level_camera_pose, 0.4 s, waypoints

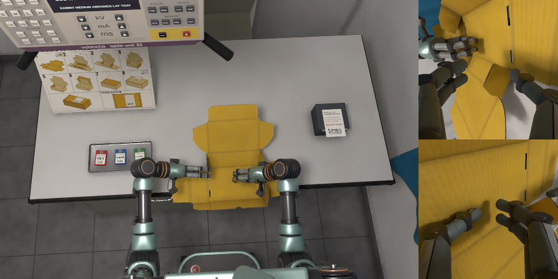R 130 1407 339, -59 81 4, -80 -59 9, 19, tips 0 -18 145, 12 18 147, -12 18 146. L -18 1358 351, 83 55 8, -55 81 21, 60, tips 0 39 145, 12 -38 147, -12 -37 146. Base. Camera 2234, 1 94 33, 100 -1 0
R533852335441581504420441509019t500500500i500500500m500500500 L496840338583555508445581521060t500500500i500500500m500500500 B500500500

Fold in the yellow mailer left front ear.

R533854335441581504420441509038t500481505 L488840330581557513444582493059
